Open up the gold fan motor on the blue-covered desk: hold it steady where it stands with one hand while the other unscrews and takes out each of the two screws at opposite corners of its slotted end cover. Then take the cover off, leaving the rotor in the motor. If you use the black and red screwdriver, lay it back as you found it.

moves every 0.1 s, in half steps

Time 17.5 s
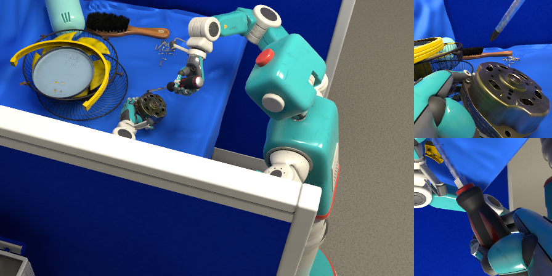C554 R495808514439492421540583461000t511528578i513536579m503532577r492531576l481539571e550815575 L474850529557563553550526417063t508515577i513428581m503428582r491428579l481434569e507839467

R481480517452526494500t501525485i500484494m500497500r500501501
R481484521454524494500 Lm500506501
R484488523456522493500
R486492525459522495500t502526483i499484492r500501501
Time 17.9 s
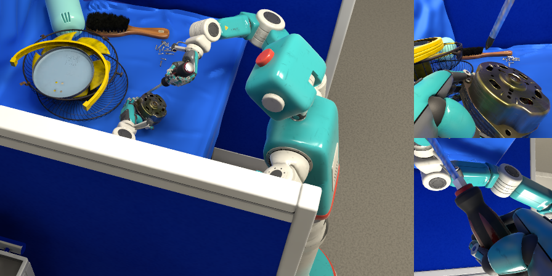C554 R489804520424469443533558425000t510527579i513536581m503530578r492532577l481539571e553821577 L474850529557563553549525417063t509515577i513428580m503428582r491428579l481434569e507839467

R488496524463520496500
R490498522467518495500
R492498522471516497500i499487494m501498498r500499500
R493500519475514496500
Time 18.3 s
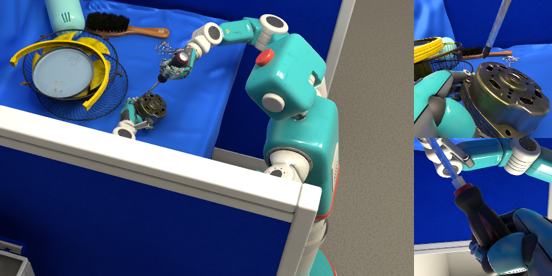C554 R486803526416460463523536409000t511527578i514535580m503530578r492532578l482539571e556826578 L474850529557563553549525417063t509515577i513428580m503428582r491428579l481434569e507839467

R494502515479510497500 Lt499498501
R497500509487506498500
Rt502526484i499486494m499499500
hold
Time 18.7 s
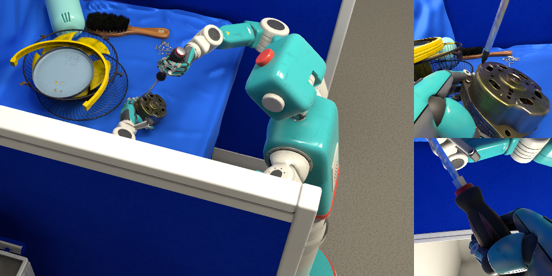C554 R485803529414458472518526405000t511527578i514535580m504530578r492531578l482539571e557828578 L474850529557563553549525417063t508515577i513428581m503428582r491428579l481434569e507839467

hold
Rm500497498
R503500495500500502500
R501502494497502507500
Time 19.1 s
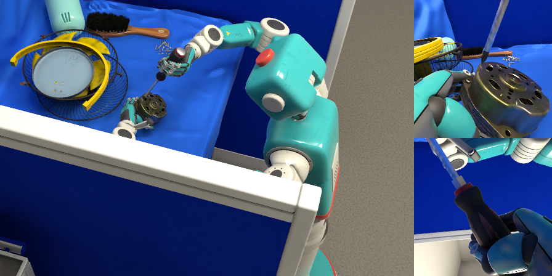C554 R485804529414458472518526405000t511527579i514536581m504530577r492531578l482539571e557828578 L474850529557563553549525417063t508515577i513428581m503428582r491428579l481434569e507839467

R497506494495504509500
R495510497497504507500
R495512497
R495510497 Lt501499501i500509503
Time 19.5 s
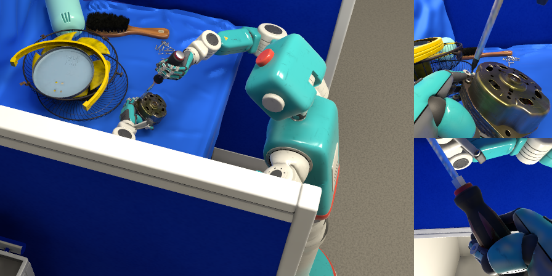C554 R484806528415453475515524404000t511527579i514536581m504530577r492531578l482539571e556832577 L474850529557563553550525417063t508515577i513428581m503428582r491428579l481434569e507839467

R498510498
R500506498
hold
R502498498
hold
